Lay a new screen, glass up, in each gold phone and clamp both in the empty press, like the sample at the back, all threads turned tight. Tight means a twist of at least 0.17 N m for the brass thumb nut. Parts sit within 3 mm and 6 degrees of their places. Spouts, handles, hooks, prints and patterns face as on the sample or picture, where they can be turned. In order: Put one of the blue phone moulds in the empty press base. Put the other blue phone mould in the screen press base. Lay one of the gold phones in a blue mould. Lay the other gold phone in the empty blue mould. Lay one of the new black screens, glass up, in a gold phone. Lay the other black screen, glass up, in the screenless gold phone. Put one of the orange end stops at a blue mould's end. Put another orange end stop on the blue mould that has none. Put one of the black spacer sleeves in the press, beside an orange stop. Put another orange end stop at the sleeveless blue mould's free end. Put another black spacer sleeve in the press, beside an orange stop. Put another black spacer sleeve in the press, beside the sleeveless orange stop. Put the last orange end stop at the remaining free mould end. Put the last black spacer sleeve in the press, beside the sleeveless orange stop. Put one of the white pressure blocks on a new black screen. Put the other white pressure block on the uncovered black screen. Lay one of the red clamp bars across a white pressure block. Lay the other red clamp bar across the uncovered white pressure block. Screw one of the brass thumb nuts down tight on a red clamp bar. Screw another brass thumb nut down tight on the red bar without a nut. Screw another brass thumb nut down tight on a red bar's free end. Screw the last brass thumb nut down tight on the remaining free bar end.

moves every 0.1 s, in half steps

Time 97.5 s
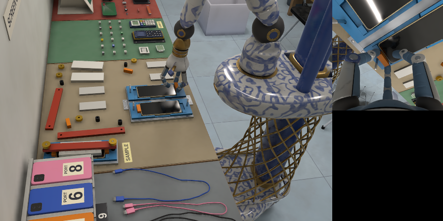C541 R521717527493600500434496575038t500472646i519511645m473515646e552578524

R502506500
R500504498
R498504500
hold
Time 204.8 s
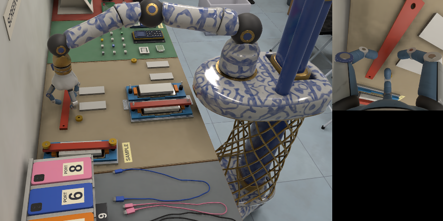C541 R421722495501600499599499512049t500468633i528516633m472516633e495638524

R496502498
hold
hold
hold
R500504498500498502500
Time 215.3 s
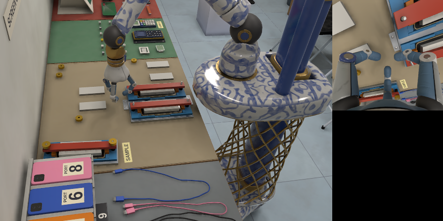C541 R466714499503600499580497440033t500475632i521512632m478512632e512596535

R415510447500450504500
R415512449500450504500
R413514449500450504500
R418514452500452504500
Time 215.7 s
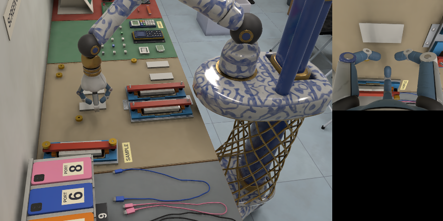C541 R447717487503600499597497475034t500475632i522513633m478513632e502612529

R426516456499456506500
R445520466500468504500
R468522481500482504500
R487516493500492504500
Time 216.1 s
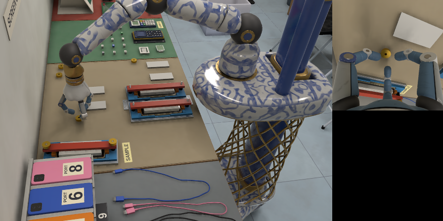C541 R435721480502600500600498498034t500475632i522513633m478513632e497626521

R496506500
R498502500
hold
hold
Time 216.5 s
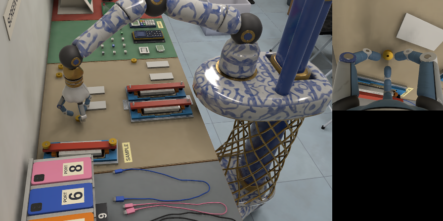C541 R434722479500600499600500500034t500475632i522513633m478513632e497627521

hold
R502504500502498500500
R502510502
R500516502
R500518500
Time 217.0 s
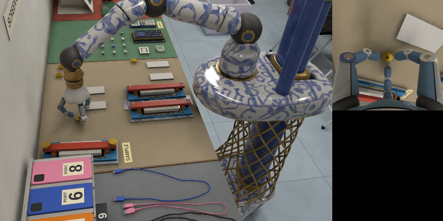C541 R434724480500600500600500501034t500475632i522513633m478513632e496628521

R500516498
R500514500
R500510500
R500508500
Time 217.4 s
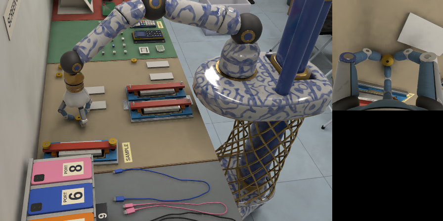C541 R434728480500600500600500501034t500475632i522513633m478513632e496630520

hold
hold
Rt500503500i498499500m502499500
Rt500505500i496498500m504498500
hold
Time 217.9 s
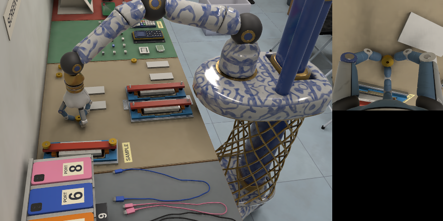C541 R434728480500600500600500501031t500477632i521512633m480512632e496630520

Rt500504500i496497500m504498500
Rt500503500i496497500m504498500
Rt500503500i496498500m504498500
Rt500499500i499499499m501499500
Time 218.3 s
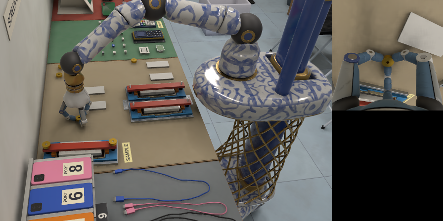C541 R434728480500600500600500501022t500481633i517510633m484510633e496630520

Rt500501498i495498496m504497497
Rt500504496i492495494m507496494
Rt500506496i491495494m508496494
Rt500503498i495497497m505498497
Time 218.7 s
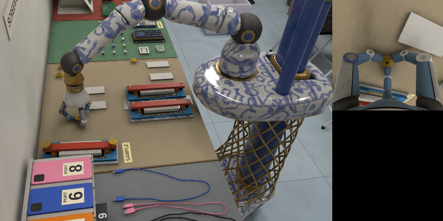C541 R434728480500600500600500501021t500481631i516509631m484509631e496630520

hold
Ri496497498m504498499
Rm504498498
hold
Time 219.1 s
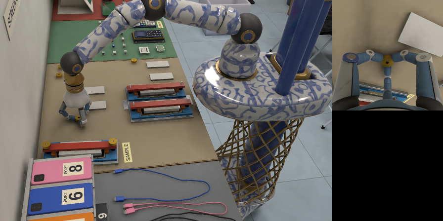C541 R434728480500600500600500501021t500481631i516509632m484509632e496630520

hold
R502488500
R508478503
R525472507500496500500
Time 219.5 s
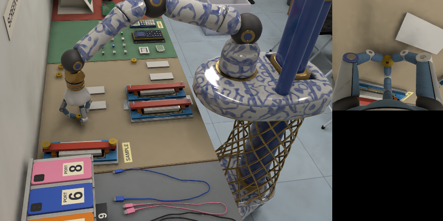C541 R436725480500600500600500502021t500481631i516509632m484509631e496628521

R545470511500492498500
R567466517500488498500
R586466521500484500500t500504498i494496496m505497497
R596466526500484500500t500505498i493496496m506496496
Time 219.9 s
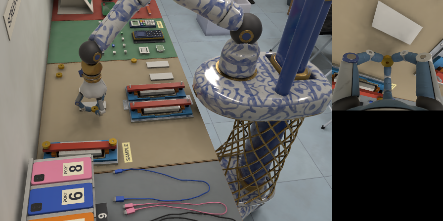C541 R451718484499600500599501511021t500481631i516509632m484509631e502612528

R596466526500484498500m507496496
R596468524500482496500
R596470524500482498500
R590474523500484498500t500505497
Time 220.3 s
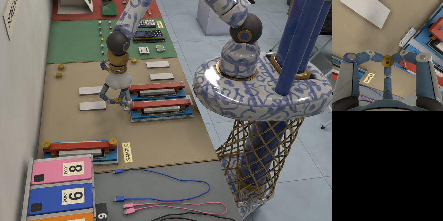C541 R472712490499600500597501524021t500481632i516509632m485509631e513596535

R582480520500486498500i493495495
R557494516500490498500
R531506509
R512508503500498496500t500504498i495496497m505497497
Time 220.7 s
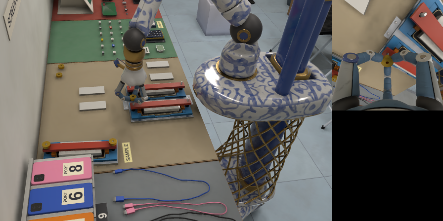C541 R483711493500600500595500530020t500481632i516508631m485509631e519589537

R504504500t500503499i496497498m503498498
hold
Rt500503498
hold
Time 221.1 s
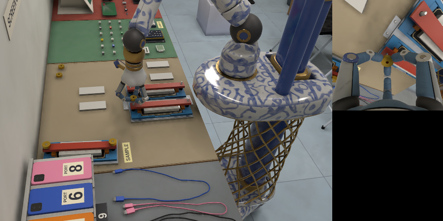C541 R483711493501600500595499530021t500480632i516508632m484509631e519589537

hold
R500502500
R500504500
R500506498
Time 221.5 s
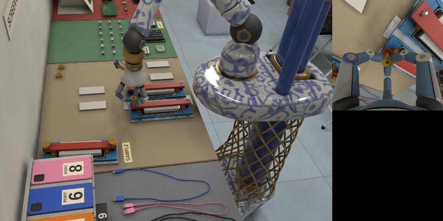C541 R483712493501600500595499530021t500480632i516508632m484509631e518590537

R500508498
R500508500500500502500
R500506500
R500504500
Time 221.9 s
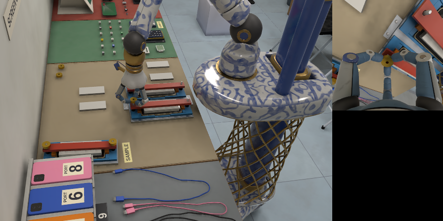C541 R483714493500600500595500530021t500480632i516508632m484509631e518590536

R500504500
R500506500
R500506500
R500504500
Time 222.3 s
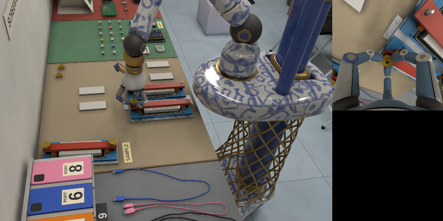C541 R483715493500600500595500530021t500480632i516508632m484509631e517591536

R500504500
R500504500
R500504500
R500504500
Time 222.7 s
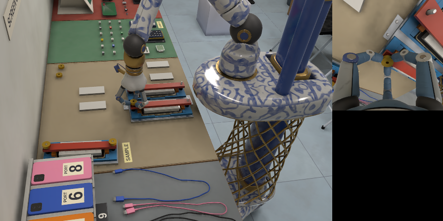C541 R483716493500600500595500530021t500481631i516508632m484509631e516592535

hold
hold
Rt500504498i494495496m505496497
Rt500505497i493495495m506496496
R498502500m506496497
Rt500505498
hold
hold
hold
hold
hold
hold
hold
hold
R498504500
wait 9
Ri494494496m506496496
hold
hold
R498502500498548500500t500505497i493494495m507495496
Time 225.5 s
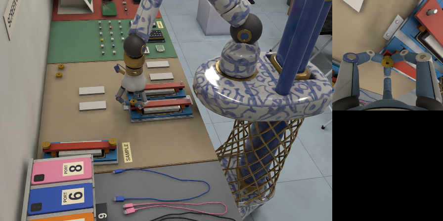C541 R483716493500600500595500530020t500481631i516508631m484508631e516592535

R498502500498594500500t500506497m508495496
R498502500500610498500i492494495
R498502500500612498500
R498502500500612500500
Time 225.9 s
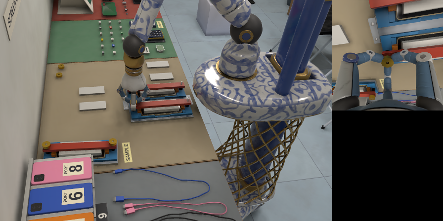C541 R483716492500600500584500446020t500481631i516508631m485509631e518589528

R498502502500612500500
R498502502500612500500
R498502502500612500500
R500502502500612498500
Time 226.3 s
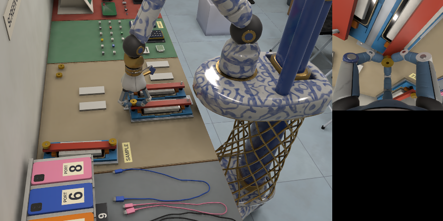C541 R483716493500600500515500401020t500481631i517508631m485509631e520586520

R500502502500612498500
R500502502500612500500
R500502502500612500500
R500502502500612500500
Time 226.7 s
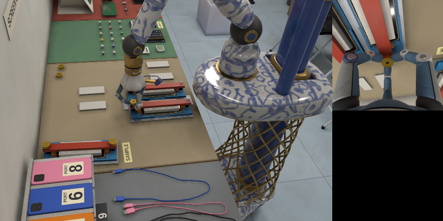C541 R482716493500600500436500423020t500481631i517508631m485509631e522585513

R500502502500612500500
R502502502500614500500
R502502500500614500500
R502502500500612500500
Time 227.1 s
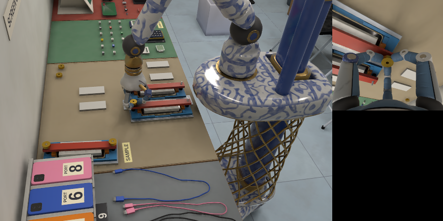C541 R483716493500600500400500497020t500481631i517507631m485508631e525585505

R502502500500612500500
R502502500500614500500i491495495m506494495
R502502500500612500500
R500502500500612500500
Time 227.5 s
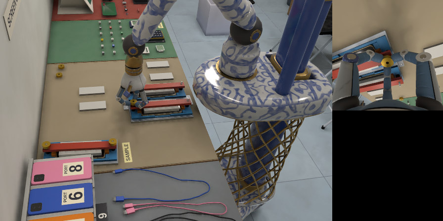C541 R483716493500600500431500573020t500481631i516508631m485508631e527586498

R500502498500614500500
R500502498500614500500
R500502498500612500500
R500502498500610500500
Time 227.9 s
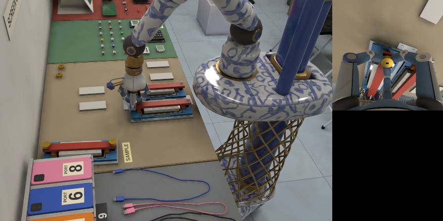C541 R483716493500600500499500600020t500481631i516508631m484508631e530588490

R500502498500612500500
R500502498500614500500
R500502498500612498500t500504498i494496497m506496497
R498502498500612498500t500502499i498499499m502499499
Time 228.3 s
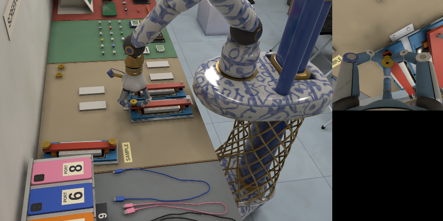C541 R483716493501600500581500559020t500481631i516508631m484508631e532591482

R498502498500604500500t500499500i500501500m499500500
R498502500500564500500i501500500m499500500
R500502500500512500500t500498500i501500500m498500500
R500500500500454500500t500497500i502501500m498501500
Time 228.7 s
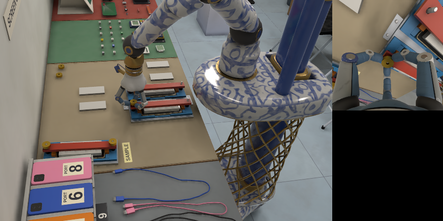C541 R483717493500600500595500532024t500479631i518509632m482509631e534593477

R500498500500410500500t500496500i503501500m497502500
R500496502500390500500
R500496502500384500500t500499500
R500498502500382502500t500499500i502501500m499501500
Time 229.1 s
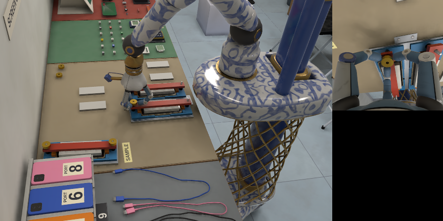C541 R483716493500600500540500592030t500476631i520510632m480510631e531589485

R500500500500384502500t500499501i501502501m499501501
R500500500500384500500i501502501m499502501
R500498502500384500500
R500498502500384500500
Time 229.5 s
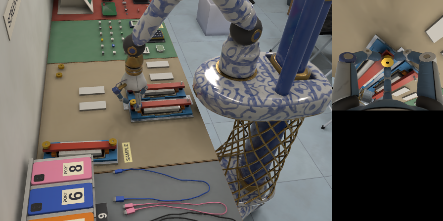C541 R483716493500600500453500588033t500475632i521512632m479512632e529586493

R498500500500384500500
R498500500500384500500
R498500500500384500500
R500500500500384500500
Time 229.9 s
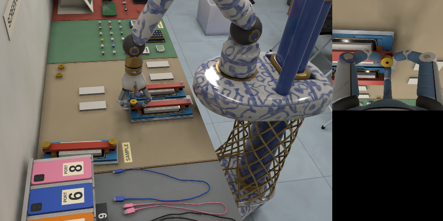C541 R483716493500600500402500518033t500475632i521512633m479512632e526585501

R500500500500384500500
R500498500500384500500
R500498500500384500500
R500500500500384500500
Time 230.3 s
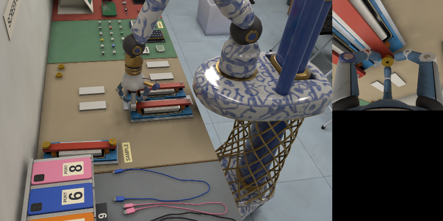C541 R483716493500600500424500435033t500475632i521512633m479512632e524585509

R500500500500384500500
R500500498500384500500
R500500498500384500500
R500500500500384500500
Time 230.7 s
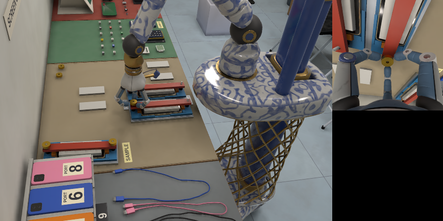C541 R482716493500600500503500400033t500475632i521512633m479512632e521586518

R502500500500382500500
R502500500502384500500
R502500500502386500500
R502500500500382500500
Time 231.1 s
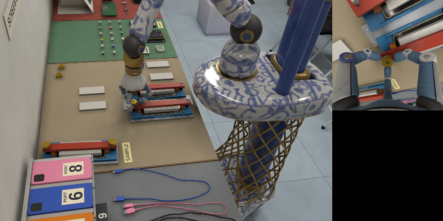C541 R483716493500600500580500440033t500475632i521512633m479512632e519588526

R502500500498384500500
R502500500500384500500
R500502500500384500500t500503500i498499500m502499500
R500504500500382500500t500506500i496498500m504498500
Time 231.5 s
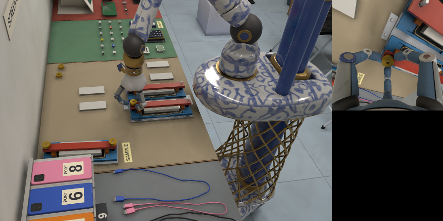C541 R483716493501600500597499525031t500476632i521512633m479512632e516592535

R500504502500390500500
R502502502500434500500i496498500m504498500
R500500500500478500500t500503500i496497500m504498500
Rt500498500i501500500m504498500
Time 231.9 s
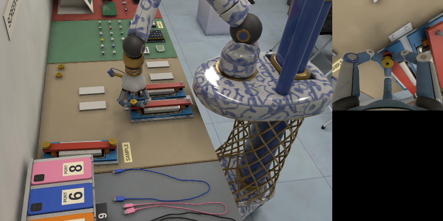C541 R483717493501600500579499562023t500481633i517510633m484510633e515595540

Rt500499500i499499499m500499500
R502500500500508500500t500502498i495497496m504497497
R500500500500550500500t500506497i491495495m507496495
R500500498500594500500t500505498i493496496m506497496
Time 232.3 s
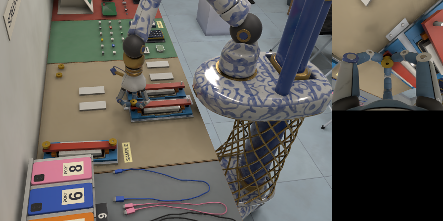C541 R483717493501600500592499539021t500481632i516509632m485509632e515594538

R500498498500614500500i492496496m506496496
R498498498500616500500t500505497i491496495m507495495
R498498498500616500500t500506497i490495494
R498498498500618500500t500506496i489495493m509494494
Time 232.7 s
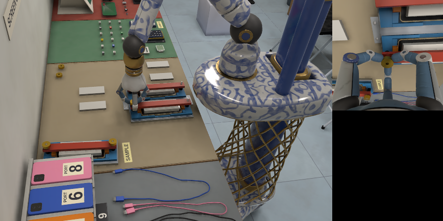C541 R483717493501600500588499453021t500481632i516509632m485509632e517590530

R498498500500618500500
R498498500500616500500m508494494
R498498500500616500500
R498498500500618500500
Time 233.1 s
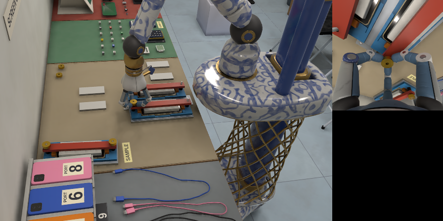C541 R483717493500600499519499402020t500481631i516509632m485509631e520587521

R498498502500618500500
R498498502500618500500
R498498502500616498500
R498498502500616498500
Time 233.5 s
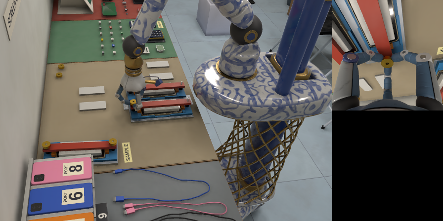C541 R483717493501600500435500424020t500481631i516509632m486509631e522586513

R500498502500616500500
R500498502500618500500
R500498502500618500500
R502498502500616500500
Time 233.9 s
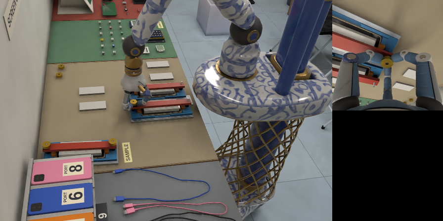C541 R482717493500600500400500504020t500481631i516509632m485509631e525585505

R502498502500616500500
R502498502500616498500
R502498502500614500500
R502498500500614500500
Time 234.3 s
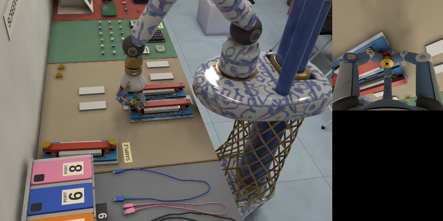C541 R483717493500600500440500580020t500481632i516509632m485509631e527586497

R502498500500616500500
R502498500500618500500
R502498498500616500500
R502498498500616500500
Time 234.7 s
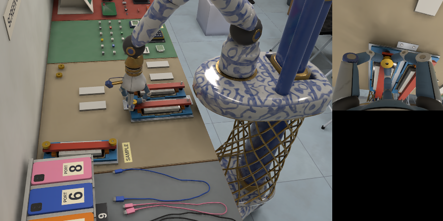C541 R483717493500600500526500597020t500481631i516509632m485509631e530588489

R502498498500618500500
R500498498500616498500t500505497i492496495m506496496
R500498498500616498500t500502499i497499499m502498499
R500498498502608500500t500499500i501500500m499500500
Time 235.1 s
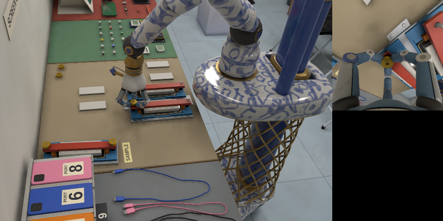C541 R483717493500600499591500541021t500481632i516509632m485509632e532592480

R500498498502562500500t500498500i501500500m499500500
R500498498500510500500t500498499i501501499m499501499
R500498500500452500500t500497499i501501499m498501499
R500498502500408500500t500496500i502502499m496502499
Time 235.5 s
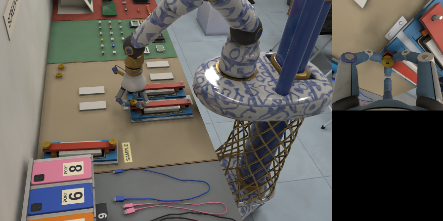C541 R483717493500600500588500548026t500478631i519510632m483510631e533592479

R500496502500390500500t500497500i503502499m497501500
R500496502500384500500t500499501i503502500m497502501
R500498502500384500500m498501501
R500498500500384500500t500500501m498501501
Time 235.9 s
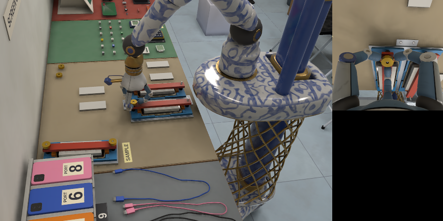C541 R483716493501600500519500598032t500476632i521512632m480512632e531588487

R500498500500382500500i500500501
R500500502500382500500i500500501
R500500502500384500500
R498500500498386500500
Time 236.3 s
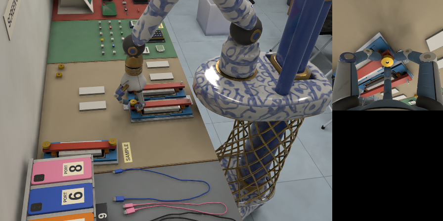C541 R483716493500600501444500583033t500475632i522512633m479512632e528586495

R500500500498384500500
R500498500500384500500
R500498500500384500500
R498500500500384500500
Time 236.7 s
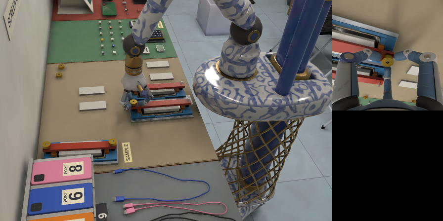C541 R483716493500600500400500496033t500475632i522512633m479512632e526585504

R498500500500386500500
R500500498500384500500
R500500500500384500500
R500500500500384500500
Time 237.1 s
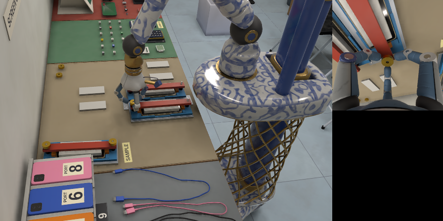C541 R482716493500600500441500420033t500475632i522512633m479512632e523585512

R500498500500386500500
R502498498500384500500
R502500498500384500500
R502500500500384500500
